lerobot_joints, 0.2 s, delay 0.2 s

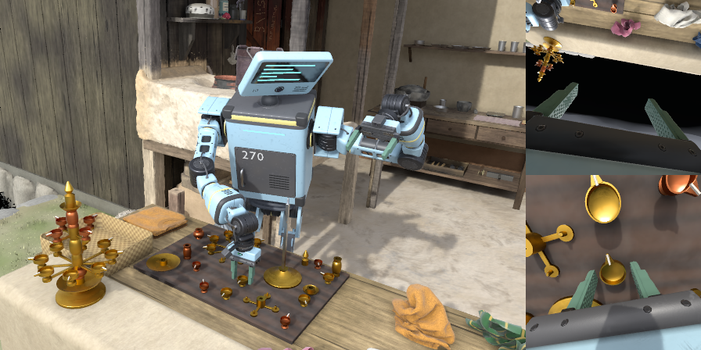R joints 88 -7 -94 46 76 -75 -112, 533 48 45, 0 0 -100, -20 -98 0, 54. L joints 70 79 -8 113 95 -79 7, 465 408 535, 74 -34 -57, 42 91 -1, 110. Torso joints 469. Base. Camera 1765 412 900, -91 -23 -34, -26 96 5
{"right_j1.pos": 87.5, "right_j2.pos": -7.3, "right_j3.pos": -94.3, "right_j4.pos": 46.3, "right_j5.pos": 75.6, "right_j6.pos": -75.0, "right_j7.pos": -111.9, "right_grip.pos": 49, "left_j1.pos": 69.8, "left_j2.pos": 79.1, "left_j3.pos": -7.8, "left_j4.pos": 113.0, "left_j5.pos": 95.2, "left_j6.pos": -78.5, "left_j7.pos": 7.2, "left_grip.pos": 100, "t1.pos": 468.9, "forward.pos": 0.0, "left.pos": 0.0, "turn_left.pos": 0.0}

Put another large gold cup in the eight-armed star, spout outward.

{"right_j1.pos": 87.0, "right_j2.pos": -7.9, "right_j3.pos": -94.4, "right_j4.pos": 44.9, "right_j5.pos": 75.4, "right_j6.pos": -74.5, "right_j7.pos": -112.6, "right_grip.pos": 49, "left_j1.pos": 69.7, "left_j2.pos": 79.1, "left_j3.pos": -7.8, "left_j4.pos": 113.0, "left_j5.pos": 95.3, "left_j6.pos": -78.5, "left_j7.pos": 7.2, "left_grip.pos": 100, "t1.pos": 469.0, "forward.pos": -0.1, "left.pos": 0.0, "turn_left.pos": 0.0}
